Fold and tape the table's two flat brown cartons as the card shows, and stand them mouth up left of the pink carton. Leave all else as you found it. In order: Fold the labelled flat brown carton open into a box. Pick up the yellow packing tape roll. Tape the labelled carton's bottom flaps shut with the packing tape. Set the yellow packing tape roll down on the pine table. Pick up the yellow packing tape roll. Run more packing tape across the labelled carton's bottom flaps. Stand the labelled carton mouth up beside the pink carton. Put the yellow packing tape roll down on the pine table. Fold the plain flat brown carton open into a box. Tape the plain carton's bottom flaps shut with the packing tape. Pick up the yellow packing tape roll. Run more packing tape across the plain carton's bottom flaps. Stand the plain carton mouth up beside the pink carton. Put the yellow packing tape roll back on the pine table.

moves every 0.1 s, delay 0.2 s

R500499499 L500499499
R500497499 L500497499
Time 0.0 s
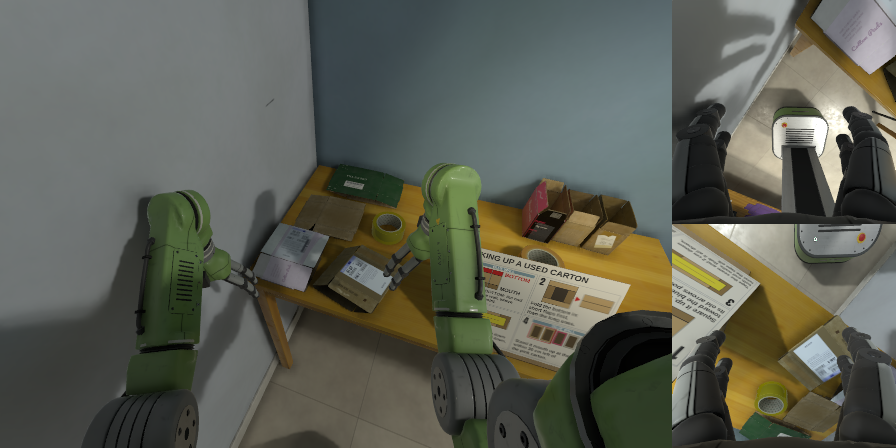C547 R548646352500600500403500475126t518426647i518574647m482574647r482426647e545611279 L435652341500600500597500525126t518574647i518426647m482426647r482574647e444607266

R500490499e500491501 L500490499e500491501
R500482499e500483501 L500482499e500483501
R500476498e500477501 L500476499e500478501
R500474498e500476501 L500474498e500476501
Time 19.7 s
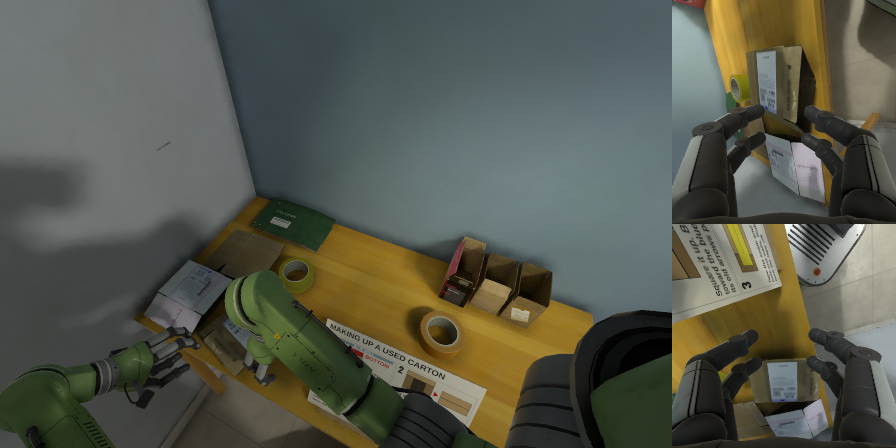C547 R469669312500600500432500426055t518464647i518536647m482536647r482464647e529624267 L414675317549569553453572449043t518530646i518470646m482470646r482530646e442646236

hold
L501513498509500492500t500495500i500505500m500504500r500496500
L502527497517499485500t500490500i500510500m500510500r500490500
L502532498519498483500t500488500i500511500m500511500r500489500
L504531501517499485500t500499500i500502500m500502500r500498500
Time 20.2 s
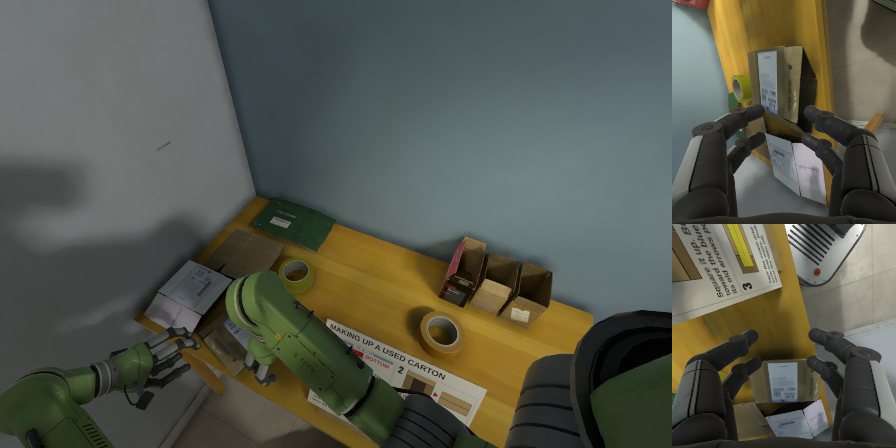C547 R469669312500600500432500426055t518464647i518536647m482536647r482464647e529624267 L414677317552564556456576452042t518529646i518471646m482471646r482529646e442647236

L509528506511499491500t500495498i500507498m500507498r500493498
L514523513t500497500i500503500m500504500r500496500
L520514519t500497500i500503500m500503500r500497500
L523504522t500496499i500506498m500506498r500494498
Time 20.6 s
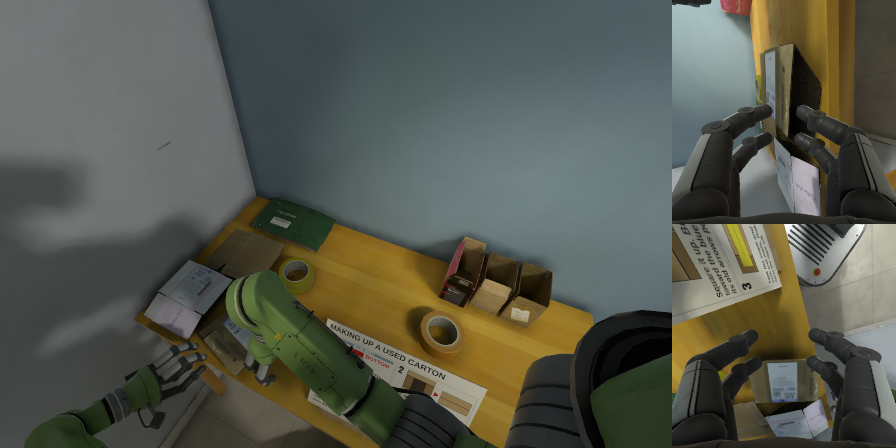C547 R469669312500600500432500426055t518464647i518536647m482536647r482464647e530624267 L417689319562537569475593472025t518521646i518479646m482479646r482521646e441648236

L516497515t500498501i500503501m500502501r500498501
L506495505t500497501i500503501m500503501r500497501
L501495500t500498501i500502502
L501496500t500495500i500504500m500504500r500496500
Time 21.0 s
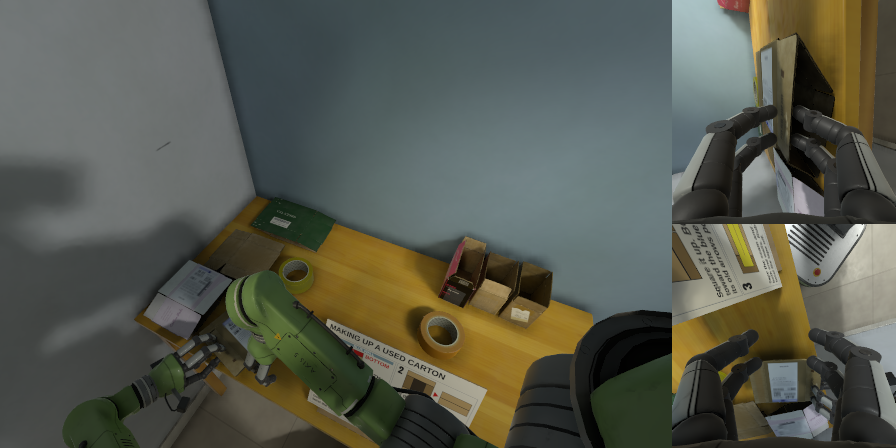C547 R469669312500600500432500426055t518464647i518536647m482536647r482464647e529624267 L424693327562537569475593472014t518515646i518485646m482485646r482515646e442648236

L501497500t500494500i500505500m500505500r500495500
L503497498i500505500m500505500r500495500
L510498491t500495500i500505500m500505500r500495500
L518499484t500495500i500505500m500505500r500495500
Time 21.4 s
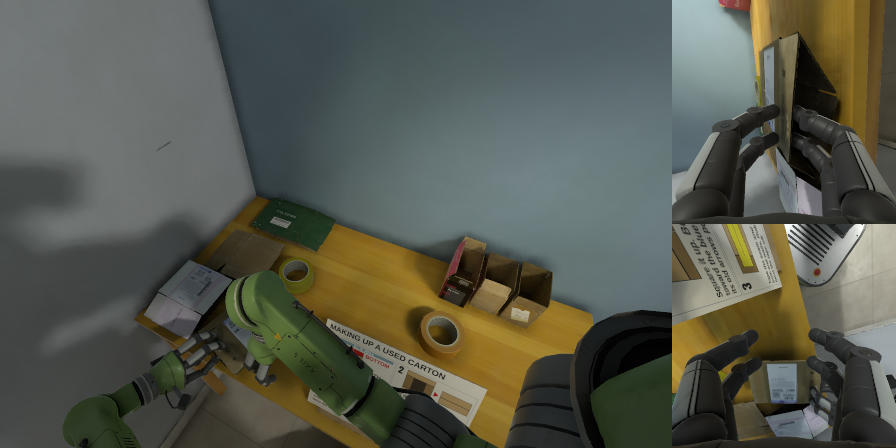C547 R469669312500600500432500426055t518464647i518536647m482536647r482464647e529624267 L424691327562537569475593472006t518511647i518489647m482488646r482512646e443648236

L522499481t500499500i500501500m500505500r500495500
L521499482t500499499i500501499m500500499r500500499
L513499489t500500499i500500499m500500499r500501499
Lt500501500m500499500
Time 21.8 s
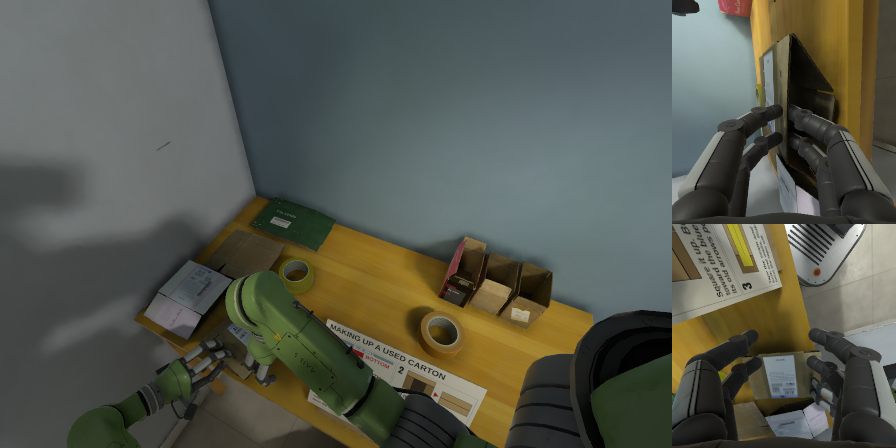C547 R469669312500600500432500426055t518464647i518536647m482536647r482464647e529624267 L432691321561538569475593472001t518508648i518491648m482492647r482508647e452648229

L501500500t500502500i500499500m500498500r500502500
Lt500503500i500498500m500497500r500503500
Lt500503500i500497500m500496500r500503500
R501499499 Lt500506500i500494500m500494500r500506500
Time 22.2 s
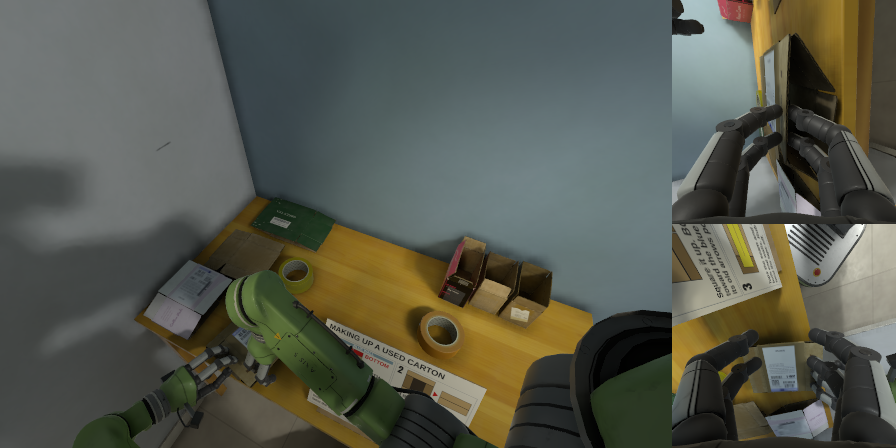C547 R469669312500600500432500426055t518464647i518536647m482536647r482464647e529624267 L434691319562537569475593472003t518509647i518490647m482490647r482510646e452648228

Lt500507500i500493500m500494500r500507500
L501499499t500505500i500495500m500496500
Lr500503500
L500499498i500498500m500498500
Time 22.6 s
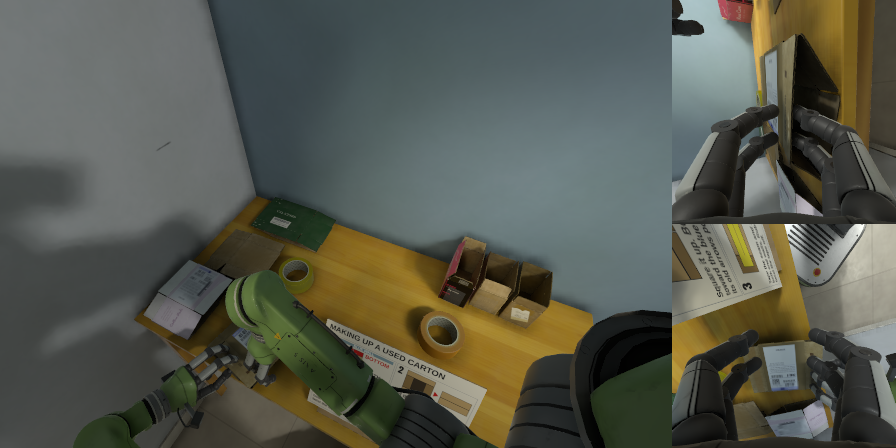C547 R469668312500600500432500426055t518464647i518536647m482536647r482464647e529624267 L434691319562537569475593472014t518515647i518485647m482485647r482515647e452648228

L495498493
L489496487t500502500i500498500m500498500r500501500
L485489482t500506500i500495500m500495500r500505500
L485481481t500502500i500499500m500498500r500501500
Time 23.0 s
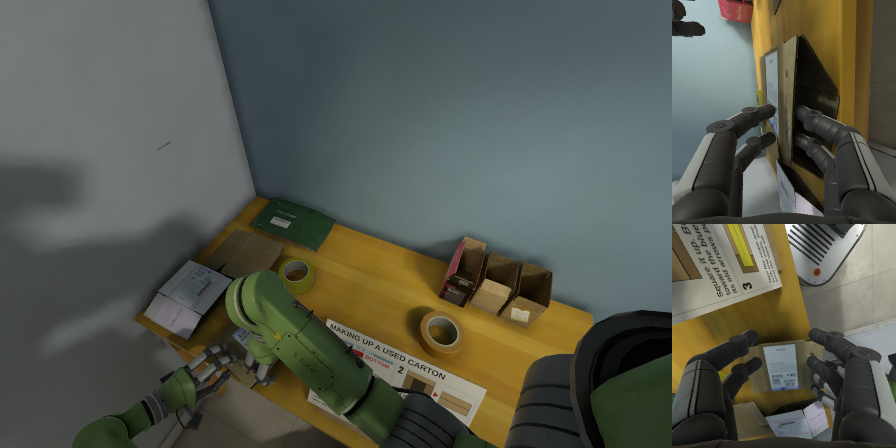C547 R469669312500600500432500426055t518464647i518536647m482536647r482464647e529624267 L432691317562537570475593472019t518518647i518482647m482482647r482518647e453648228

L491466487t500506500i500494500m500494500r500506500
R500502500 L497456499498500502500t500509500i500490500m500490500r500510500
R494516504500499500500 L499470520487501511500t500515500i500485500m500485500r500515500
R488528508500498500500 L498490539476501520500t500513500i500486500m500486500r500514500
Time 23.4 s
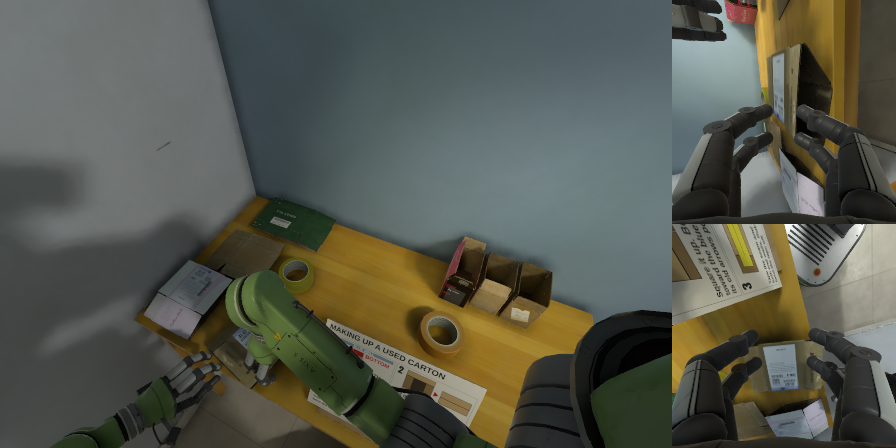C547 R469669312500600500432500426055t518464647i518536647m482536647r482464647e529625267 L427680311561538570475593472029t518523647i518478647m482478647r482522647e454647228

R490521507 L497498549472501524500t500508499
R496508503 L496499552472500526500e468494548
R500501500501500501500 L497499551472500527500e474488563
L499498551471500527500e483479575
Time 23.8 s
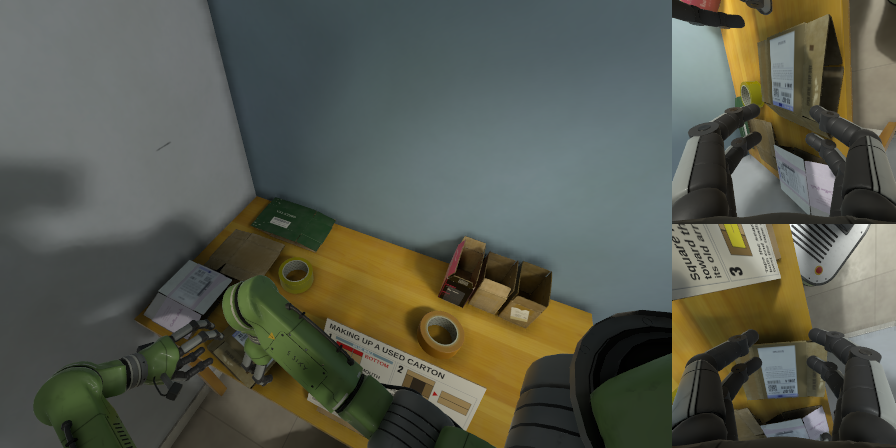C547 R465677315501600500434500425055t518464647i518536647m482536647r482464647e526628269 L425676328545575549450566444058t518537647i518463647m482463647r482537647e442646241

L500498551471499527500e493468583
L500500547474499525500e502462579
L500498529484500516500e505473549
L501498508e503490517
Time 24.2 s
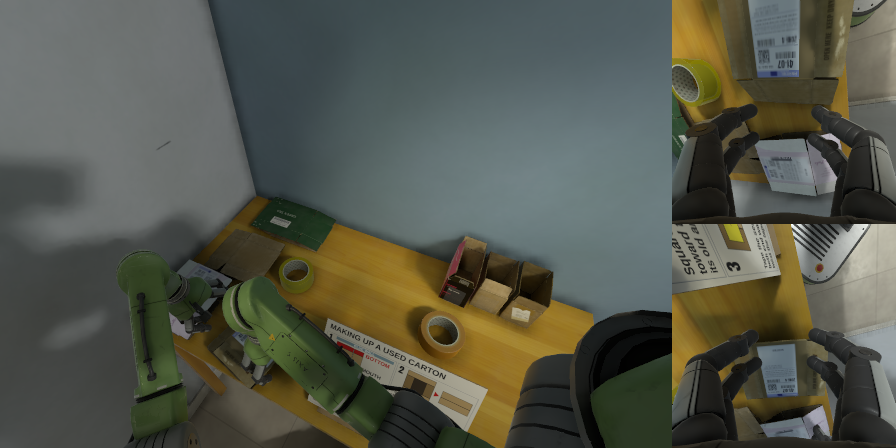C547 R465677314500600501434501425055t518464647i518536647m482536647r482464647e526628269 L423677349510599510434514426060t518538646i518462647m482462647r482538647e438632275

L500500497500500501500e501500500
Le500501499
R500499498
hold
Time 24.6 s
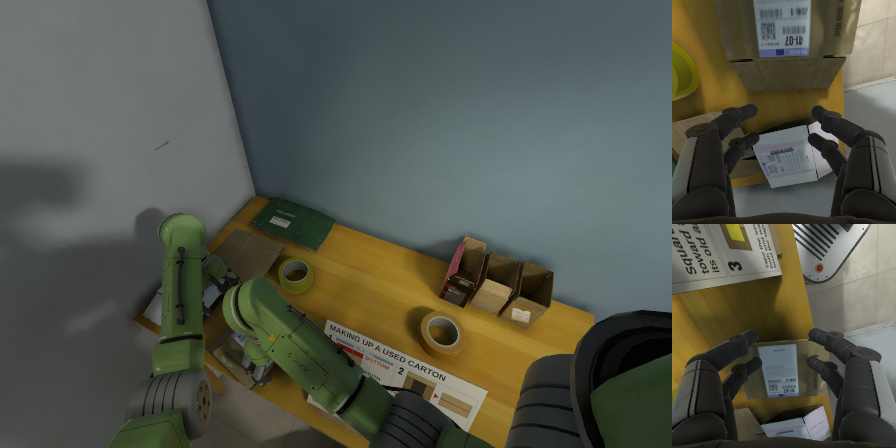C547 R465677314500600500434500425055t518464647i518536647m482536647r482464647e526628268 L422677353500600500434500425060t518538646i518462647m482462647r482538647e438630279

R501500501 L501501501
R501500501 L500501501
R500500500
hold
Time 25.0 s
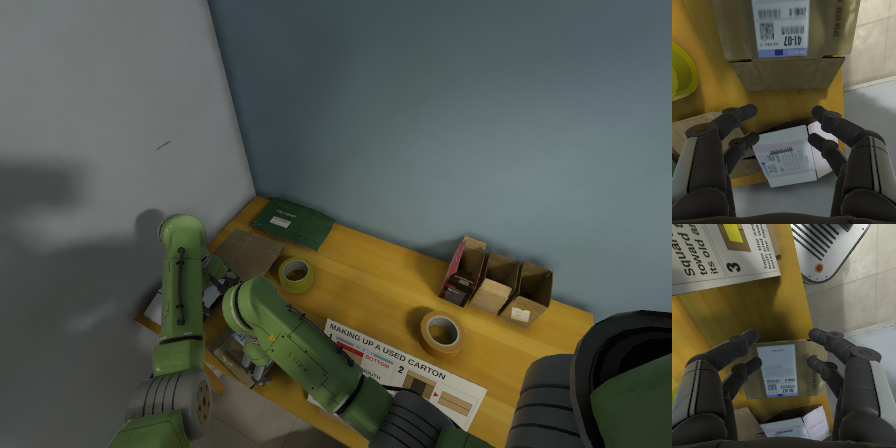C547 R465677314500600500434500425055t518464647i518536647m482536647r482464647e526628269 L422677353500600500434500425060t518538646i518462647m482462647r482538647e438630279

L501499498
hold
R502499501503495497500 L499507500
R504499503508486493500 L496519501500498500500
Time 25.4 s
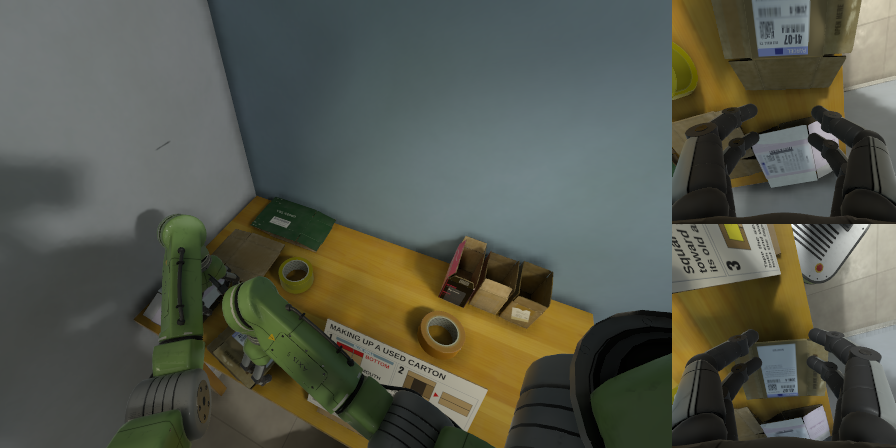C547 R465677314500600500434500425055t518464647i518536647m482536647r482464647e526628269 L422677353500600500434500425060t518538646i518462647m482462647r482538647e438630279

R506500505511480490500 L494528500500497500500
R507501505513479489500 L494531500500497500500
R506504504512480490500 L495530500
R505509503510483492500 L498527499501499501500
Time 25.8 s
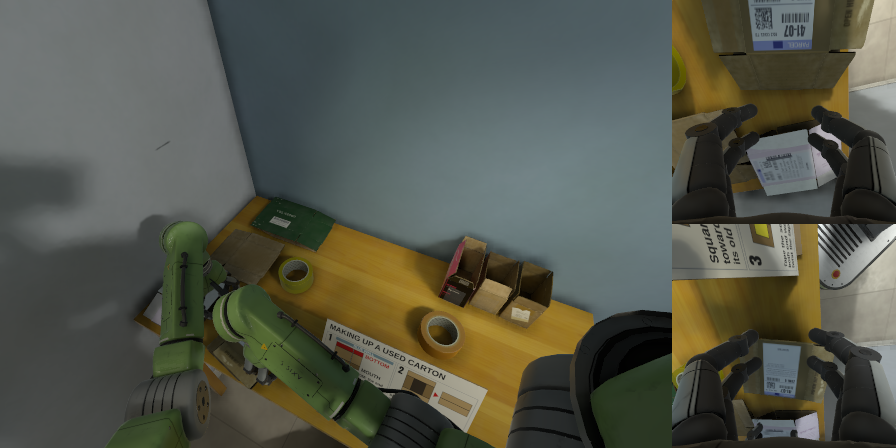C547 R467677317510599514452517414055t518464647i518536647m482536647r482464647e526627266 L420687354500600500436500423060t518538646i518462647m482462647r482538647e437631279

R503516502507489495500 L499525499501499501500
R502524501 L500524500501499500500
R500523501501499499500e500504500 L500521499
R499515501 L501517498
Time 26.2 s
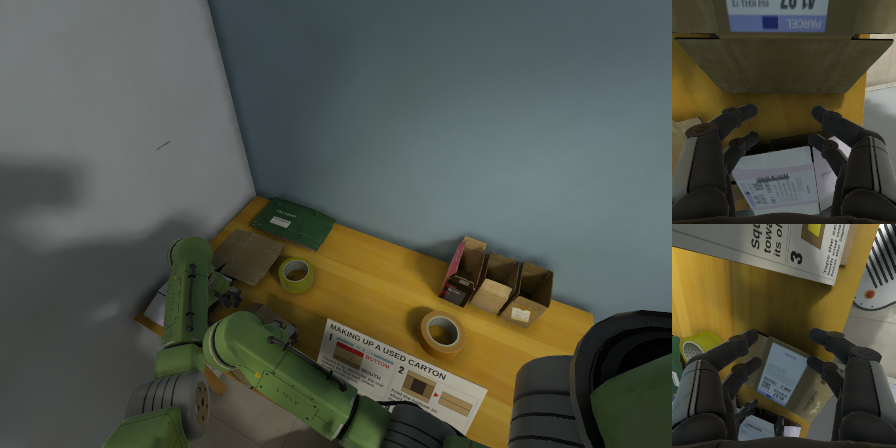C547 R469681318515595528474531409055t518464647i518536647m482536647r482464647e527628265 L419697354500600500437500422060t518538646i518462647m482462647r482538647e437632279

R498507500 L501510498
R500502499500500501500
L501505497i500499500
hold
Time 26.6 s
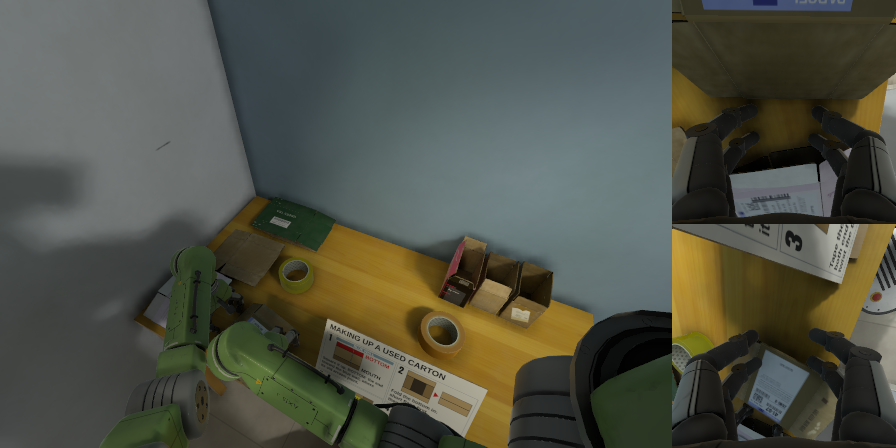C547 R468689319516594529475532409055t518464647i518536647m482536647r482464647e526630265 L418704355500600501438501422059t518538646i518462647m482462647r482538646e437632280

hold
R495502504 L502502497r500499501
R489502508 L503500496
R487496510
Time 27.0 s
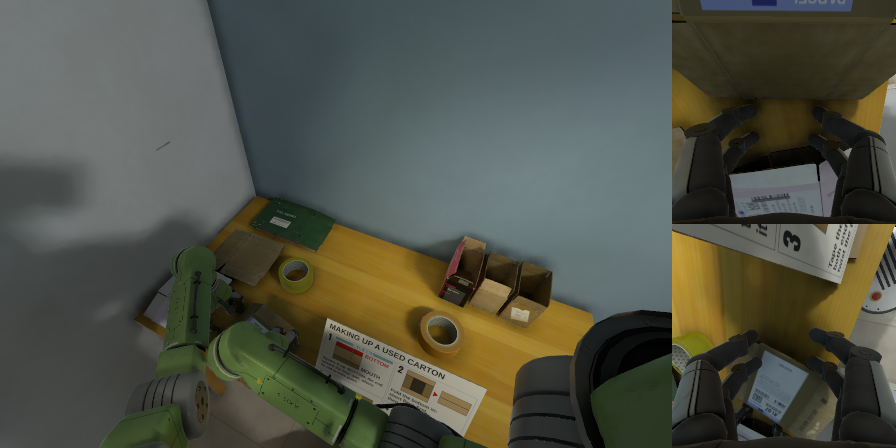C547 R468689319516594529475532409055t518464647i518536647m482536647r482464647e525630266 L418704355500600501438501422059t518538646i518462646m482462647r482538646e437632280

R487491510 L502499498
R486489511
R485490512
R485493511
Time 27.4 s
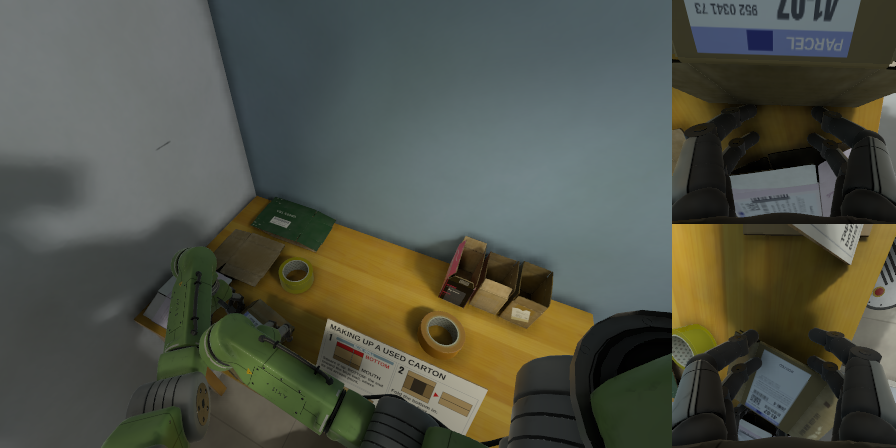C547 R462687324516594529475532409055t518464647i518536647m482536647r482464647e519628269 L419704354500600500438500422060t518538646i518462647m482462647r482538647e437633279

R489496509501501502500 L503499499
R505497500503503508500 L517497498500504500500
R523497489505506514500 L532495497500509500500
R533496484507507518500m500498500 L541493496500510500500t500500501
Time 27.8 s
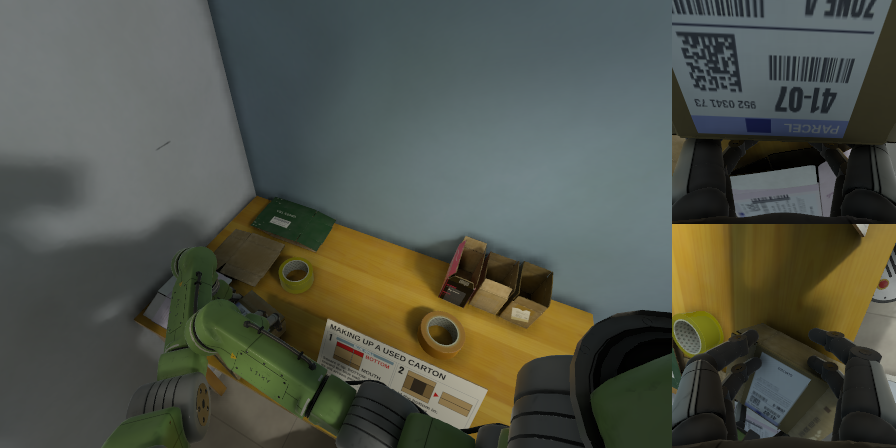C547 R457685328514594530473532409055t518464647i518536647m482537647r482464647e518628270 L420704353500600500437500422060t518538646i518462647m482462647r482538647e439633278

R532497484508507518500m500497500 L540493496500509500500
R519502490506505512500 L525500497500506500500
R505507498501502505500m500496500 L508508498
R499507503492501499500 L500508500500500500500
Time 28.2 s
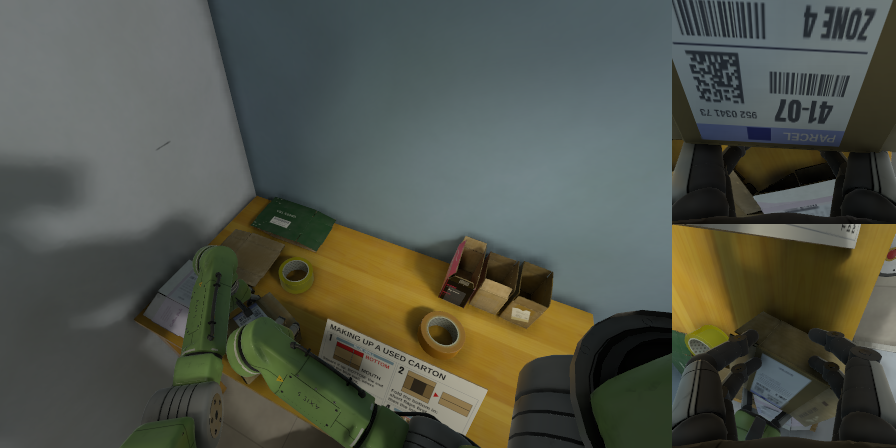C547 R468684322495592538457532416055t518464647i518536647m482538647r482464647e538634259 L435701353500600500426500432061t518539647i518462647m482462647r482538647e443635276

R497504503486501497500 L497502500t500497500i500503500m500503500r500497500
R499501502489501498500m500495499 L491492503t500494500i500508500m500505500r500495500
L481483504501497499500i500510500m500505500r500495500
L466481490501488490500t500494500i500505500m500505500r500494500
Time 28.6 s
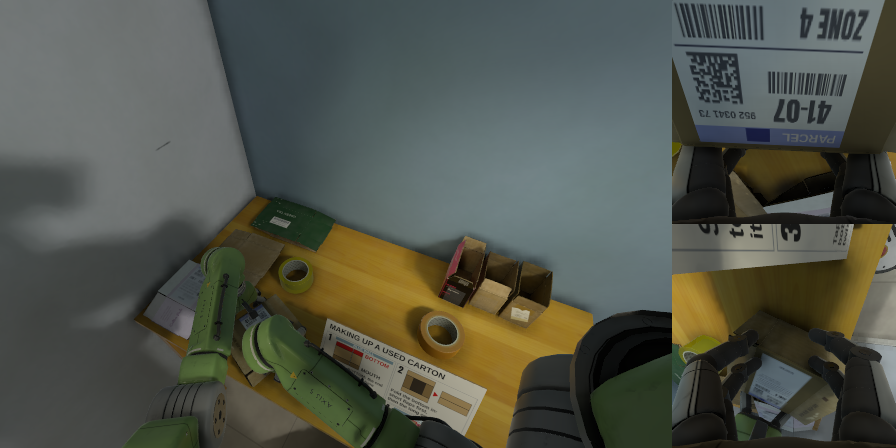C547 R469687323496596527457522413055t518464647i518536647m482537647r482463646e535633262 L435703353501600499426500433058t518537647i518463647m482463647r482536647e444634277

Rr500502500 L454485470499477479500t500494500i500504500m500505500r500494500
Rm500501500 L455492457499469471500t500498499i500501499m500502499r500498499
Rm500502500r500503500 L465498452499465467500t500485495i500521494m500520494r500480494
Re499499501 L480503449498463465500t500499500i500502500m500503500r500499500e481516460
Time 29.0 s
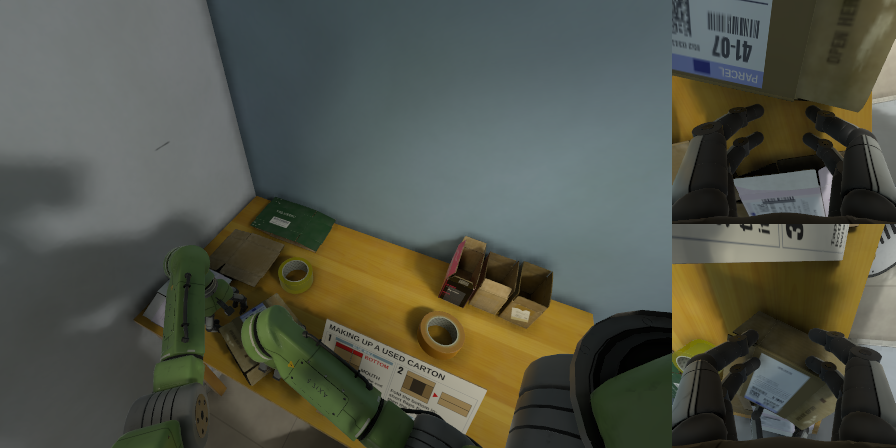C547 R469686323496597525456521412055t518464647i518536647m482534646r482462646e534633262 L420696346521598502445514417043t518529647i518470647m482469647r482530647e431635270

R501501499 L495505450498462463500t500501501i500498501
L511503456498461462500
L524499463498461462500
Rr500502501 L535497469498461462500t500501500r500501500
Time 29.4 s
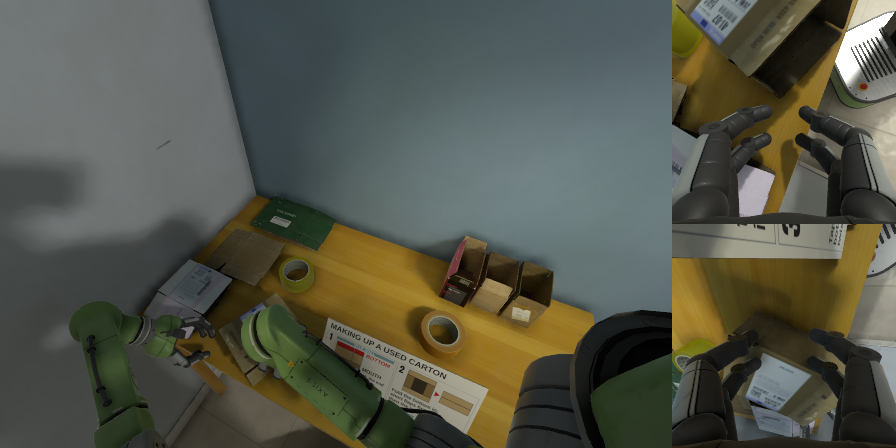C547 R469686323496597525456521413055t518464647i518536647m482536646r482464646e535632263 L414697328557579521500525403033t518525646i518477646m482476646r482524646e428640256

L541496476499464464500
L537500495502477474500
L530506514506492484500
L526510523508499488500
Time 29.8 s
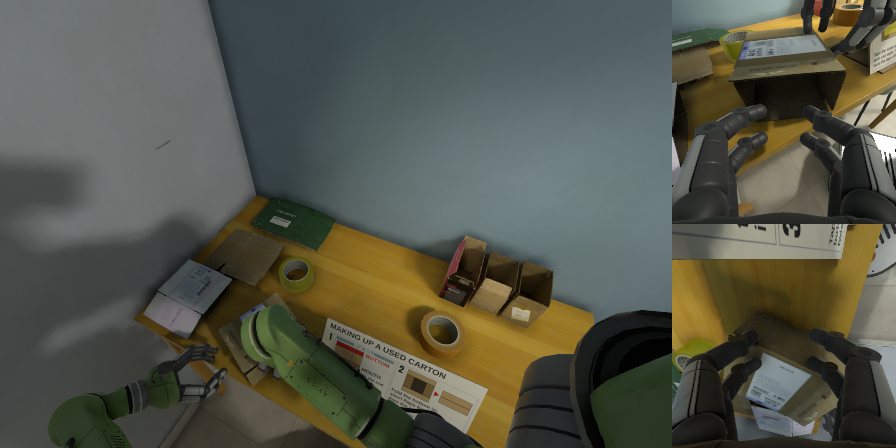C547 R469686323496597525456521413055t518464647i518536647m482536646r482464647e534632263 L428695316569544557562505422039t518528647i518472646m482473647r482528647e444647235

L526511524509500490500
Rr500501500 L528507525507500493500
L530504525504499496500t500502500i500497500m500497500r500502500
L525502520502499498500t500508500i500492500m500492500r500508500
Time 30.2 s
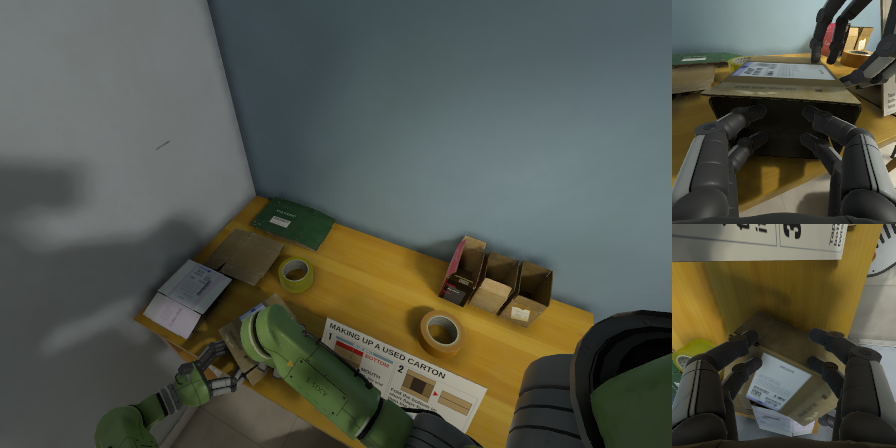C547 R469686323496597526456521413055t518464647i518536647m482536646r482465647e534632263 L441698326572521566567500426040t518528647i518472646m482473647r482528647e444648237

L518501513t500502500i500498500m500498500r500502500
L509500506t500505500i500494500m500494500r500506500
L503500501t500509500i500491500m500491500r500509500
Lt500515500i500485500m500485500r500515500
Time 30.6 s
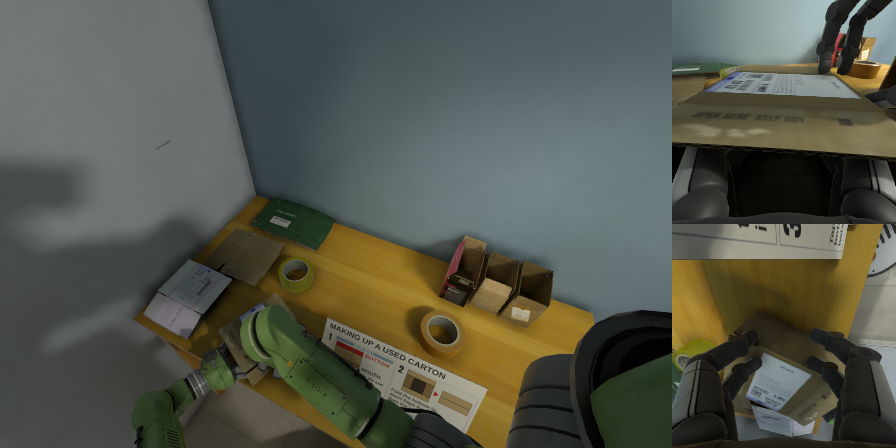C547 R469686323496597526456521413055t518464647i518536647m482536646r482464647e534632263 L450698334573517567568500426048t518533647i518468646m482468647r482532647e443648238

Lt500519499i500482500m500482500r500518500
Rr500500499 Lt500523499i500481500m500481500r500519500
Rm500500501r500499500 Lt500526497i500481500m500479499r500519499
Lt500527496i500480500m500474498r500518500
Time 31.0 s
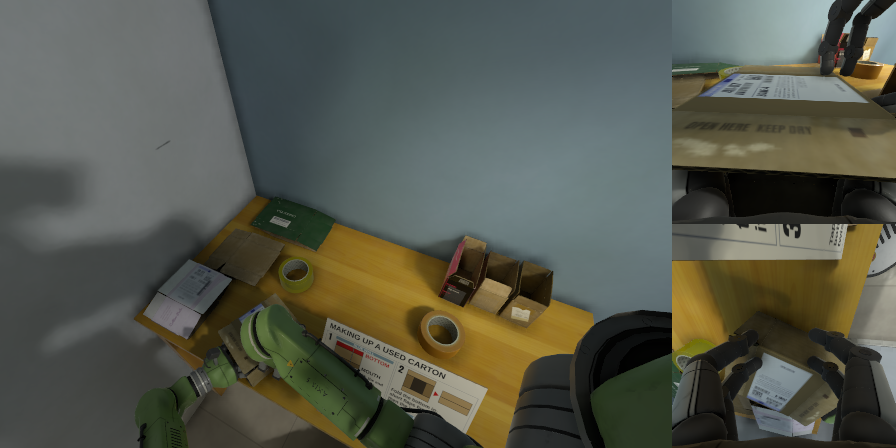C547 R469686323496597526456521413055t518464647i518536647m482536646r482465647e534632263 L450698334572517567568500426081t518549647i518452647m482452647r482548647e443648239

Rm500499501 Lt500527493i500473497m500468495r500523498
Lt501521494i500470494m500466491r500525496
Lt501521494i500470491m500467488r500525493
Li500470488m500467486r500524491
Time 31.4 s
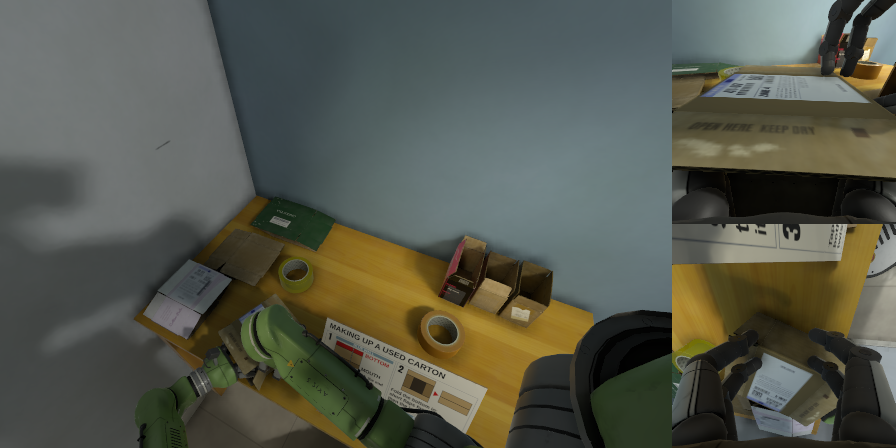C547 R469686323496597525456521412055t518464647i518536647m482536647r482464646e534632263 L450698334573517567568500426104t518562648i518442651m482441651r482560651e443648239

Rr500500501 Li500468486m500465484r500526489
Lt501522492i500466484m500463482r500529487
Lt501523491i500463481m500461479r500531485
Li500461479m500459477r500534483
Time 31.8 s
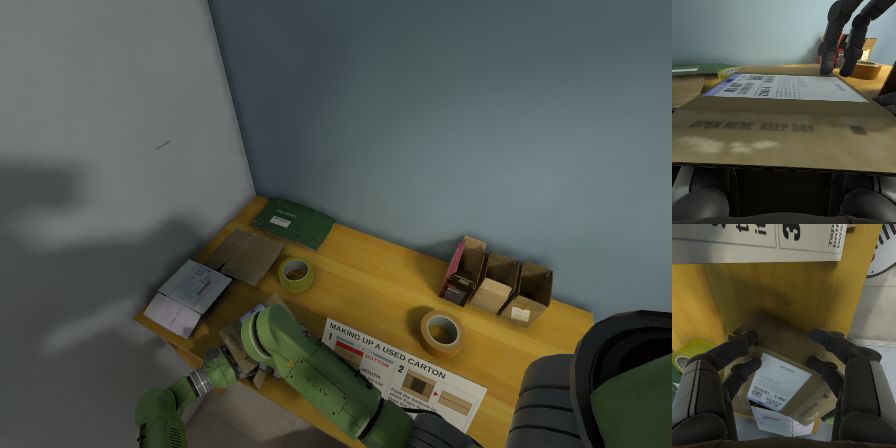C547 R469686323496597525456521412055t518464647i518536647m482536647r482464646e534632263 L450698334573517566567500426106t518562650i518440653m482439653r482561652e443648239

Lt500524490i500459477m500457475r500536481
Lt500525489i500457475m500455474r500538480
Rm500501500 Lt500526489i500455472m500453472r500540478
Lt500528488i500457473m500452471r500543476
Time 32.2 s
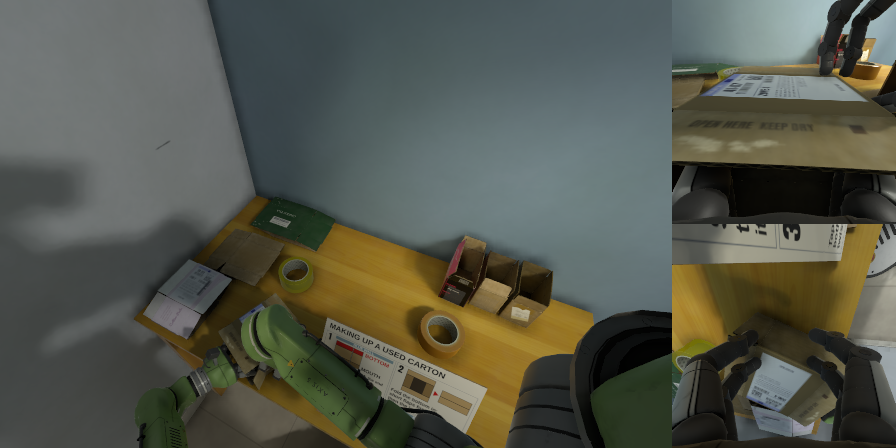C547 R469686323496597525456521412055t518464647i518536647m482535647r482464647e534632263 L450698334573517566567500426106t519561650i518439653m482439651r482561652e443648239

Rm500501499 Li500459475m500451471r500545475
Li500461476m500451470r500547473
Lt500529488i500463477m500450470r500547472
Rm500501500 Lt500529487i500465478m500450469
Lt500530487i500466479r500547471
Lr500546471
Li500461481r500545471
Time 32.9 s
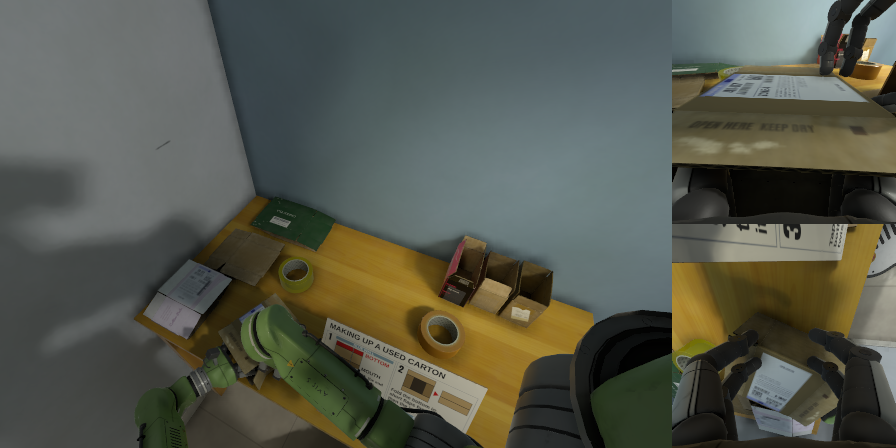C547 R469686323496597525457521413055t518464647i518536647m482536646r482464647e534632263 L450698334573517566567500426105t518561650i518440651m482440651r482561652e443648239

Lt501530486i500458480r500544472
Rm500500501 Lt501531486i500455479r500543473
Li500453477r500542474
Lt501532486i500451475r500541475
Li500451473r500540476
Li500450472r500538477
Lt501533485i500450470r500536478
Lt501534485m500451470r500535479
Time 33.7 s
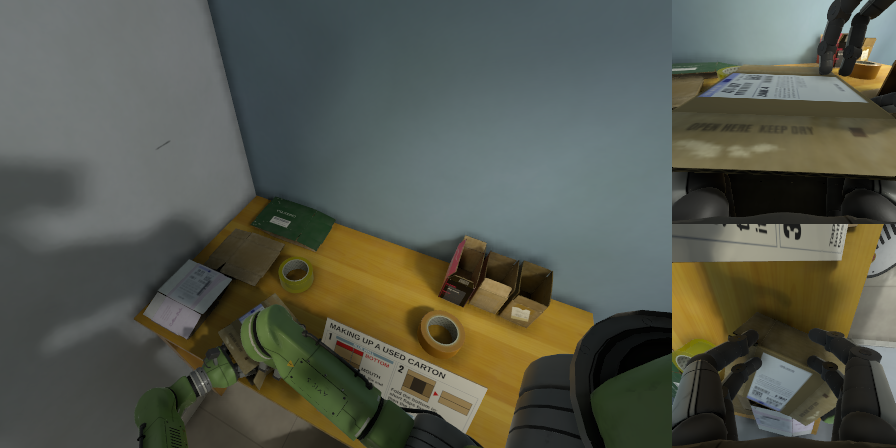C547 R469686323496597526457521412055t518464647i518536647m482536647r482464647e534632263 L450699334573517566567500426105t518560650i518439650m482438650r482560653e443648239

Lt501535484
Rr500501500 Lr500541481
Lt501535484r500544480
Lt501535484r500547478
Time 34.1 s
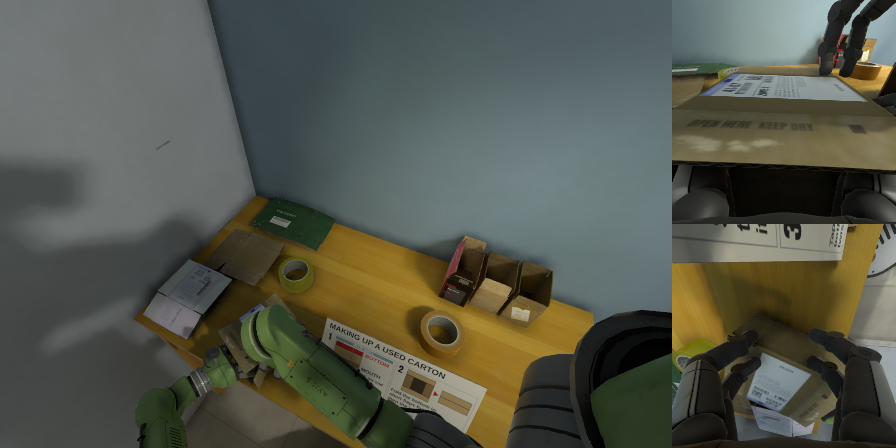C547 R469686323496597525456521413055t518464647i518536647m482536647r482463647e534632263 L450698334573517567568500426105t518560650i518439652m482438651r482555650e443648239

Rm500500499r500501500 Lt501535484r500548476
Lr500549475
Lr500549473
Lr500549472
Rm500499500 Li500449468r500549470
Lr500550470
hold
Li500449468
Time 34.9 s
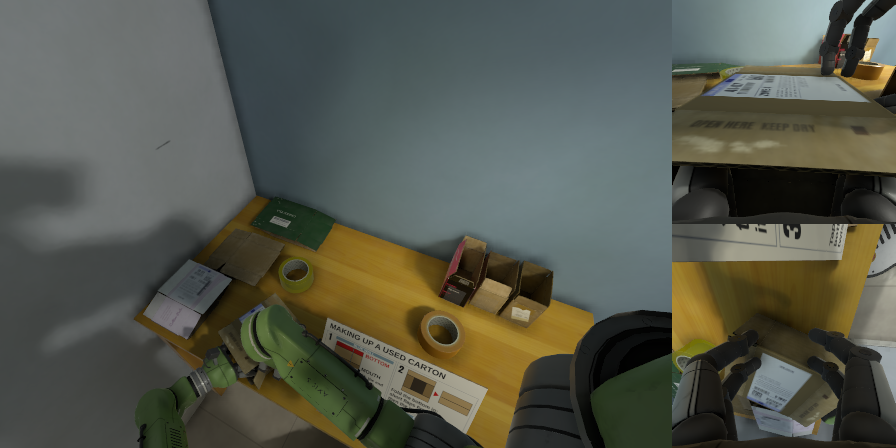C547 R469686323496597525456521413055t518464647i518536647m482536646r482464646e534632263 L450698334572517567568500427105t519562649i518440652m482440652r482561650e443648238

Li500450469r500549469
hold
R501501499r500502501 Li500451470
Rm500499501 Li500452470
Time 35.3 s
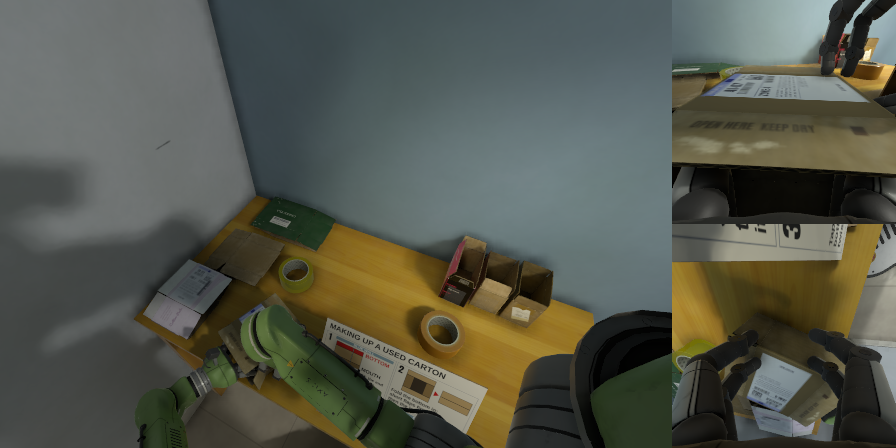C547 R469686323496597525456521413055t518464647i518536647m482536646r482463646e534632263 L450698334572517567568500427105t519562649i518440653m482440652r482562652e444648238

Li500452471r500548469
Rr500502500 Lt500534484i500453471
Li500454472r500547470
Li500455473r500546471
Li500456473r500545472
Li500457474r500544472
Rm500498499 Li500459475r500543473
Li500460476r500542474
Li500462477r500540475
Li500463478r500539476
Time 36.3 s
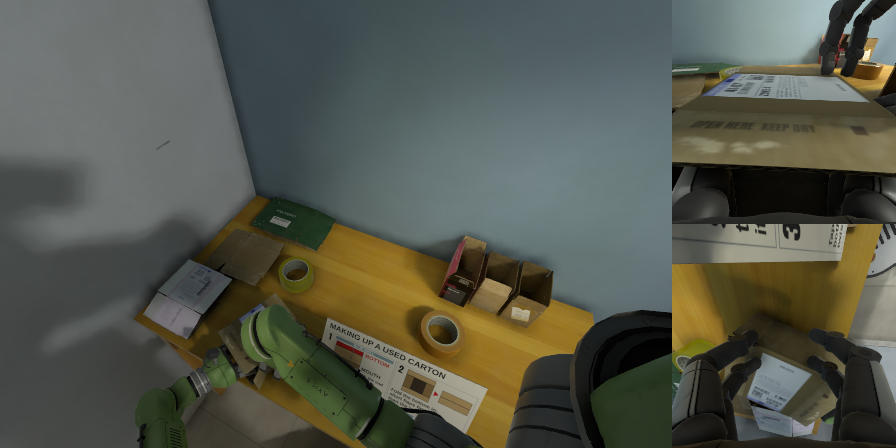C547 R469686323496597525456521413055t518464647i518536647m482536647r482464647e534632263 L450698334572517567568500427106t519562649i518440653m482440652r482562653e443648239

Lr500537477
Li500459480r500536478
Li500456479r500534479
Li500454478
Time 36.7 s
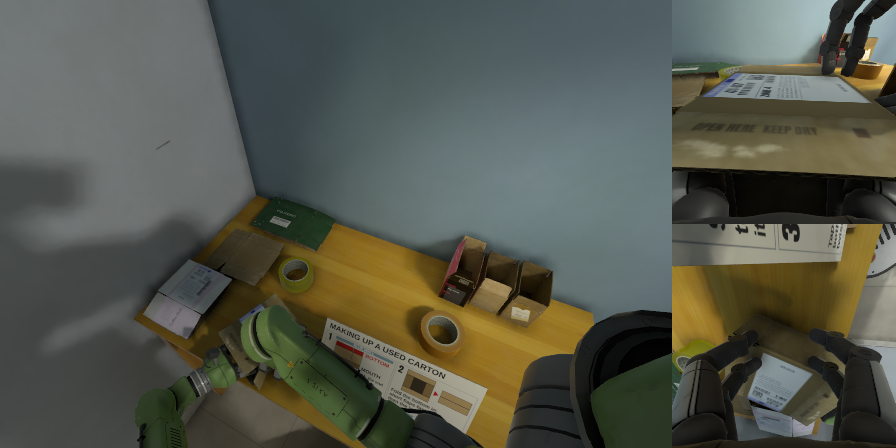C547 R469686323496597526456521413055t518464647i518536647m482537647r482464646e534632263 L450699334572518567568500426102t518562649i518443650m482439652r482561652e443648239

Lt500533485i500452476r500539481
Rm500497500 Li500451474r500542480
Rr500502501 Li500450473r500544479
Li500450471r500546477
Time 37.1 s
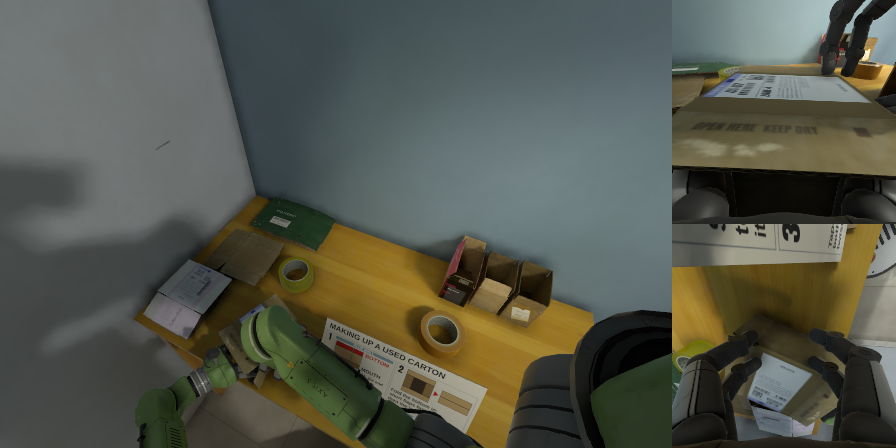C547 R469686323496597525456521413055t518464647i518536647m482537646r482464646e534632263 L450698334572517567568500426105t518562649i518441650m482439651r482558650e443648239

Li500449470r500548476
Li500448468r500548474
Lr500547472
Li500449468r500547471
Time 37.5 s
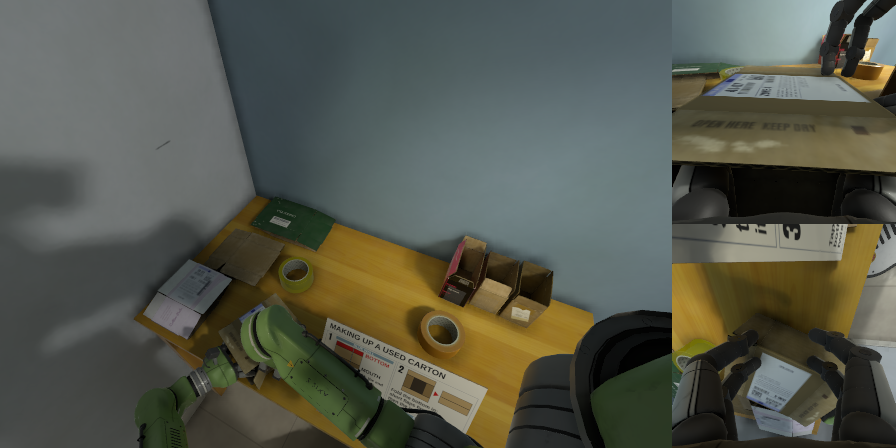C547 R469686323496597526456521413055t518464647i518536647m482536647r482463647e534632263 L450698334572517567568500427106t518562649i518441653m482440652r482562651e443648239

Lr500548471
Lt501533484i500449469r500548470
Rr500503500 Lr500549470
Li500450469r500549469
Li500450470
Rr500503500 Lt501534484r500548469
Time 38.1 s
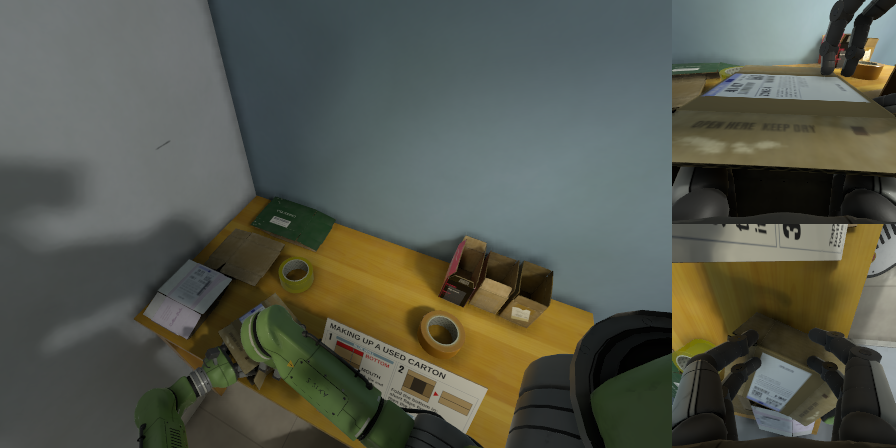C547 R469686323496597526456521413055t518464647i518536647m482536647r482463647e534632263 L450698334572517567568500427105t518562649i518441652m482440652r482562652e443648239

Li500450470
R501500499 Lr500548470
R505489495 Li500449469
R509475492 Lr500549470
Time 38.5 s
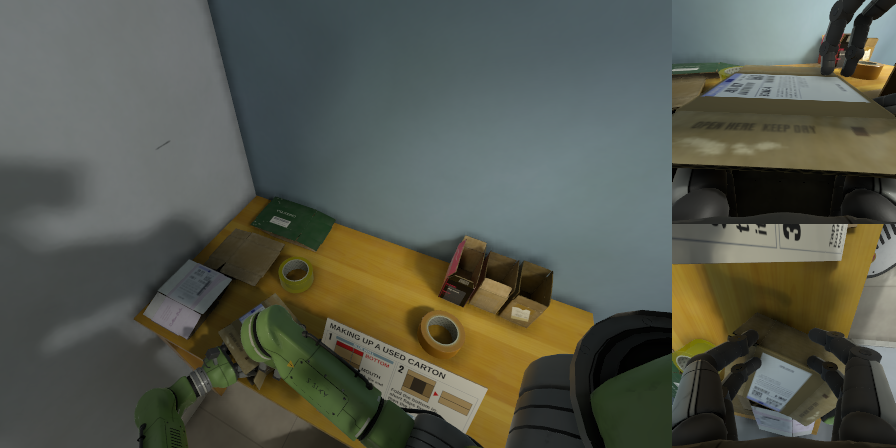C547 R469686323496597526457521413055t518464647i518536647m482536647r482464647e534632263 L450698334572517567568500427106t518562649i518441652m482440652r482562651e443648239

R516463502m500500499r500500499 Li500448468
R519457518499499500500t500503500i500498500m500498500r500503500 Lr500549469
R511470536497495499500t500505500i500495500m500496500r500504500
R498489549496490498500t500505500 Lt501534483
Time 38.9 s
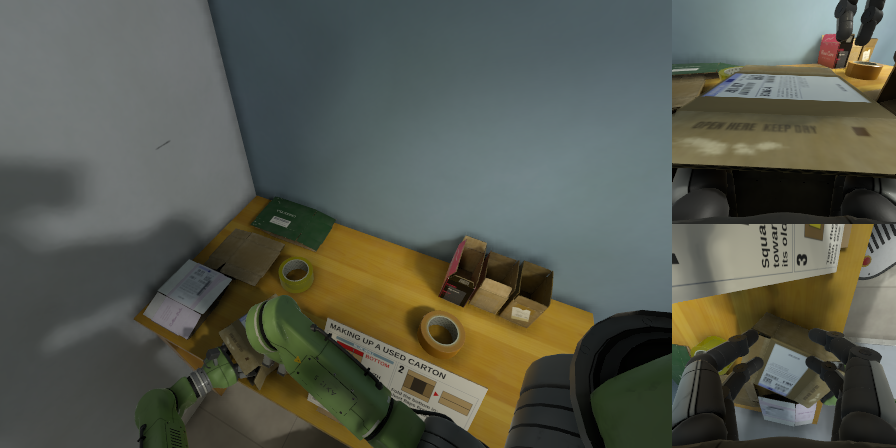C547 R475671325495597525457520412055t518465647i518536647m482534646r482466646e536628262 L450698334572517567568500427106t518563649i518441653m482441652r482562651e443648238

R492498555496488497500t500504499i500495499m500496499r500504499 Li500449468
R493499554496487497500t500512497i500484496m500484496r500516496 L500498500i500449468r500548469
R500500550496487497500t500501500i500499500m500499500r500500501 L500486498500501501500i500449469r500546470
R509501545496487498500m500503501r500497501 L499470496500502500500i500450469
